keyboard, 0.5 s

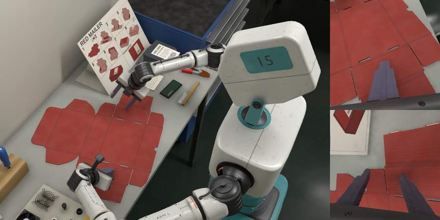R -108 1429 1195, -37 91 19, 80 42 -43, 65. L -126 1458 864, 32 74 59, 88 0 -48, 0. Base. Camera 1477, 4 78 63, 100 -6 0

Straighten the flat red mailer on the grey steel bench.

R> a1 f3 L> f1
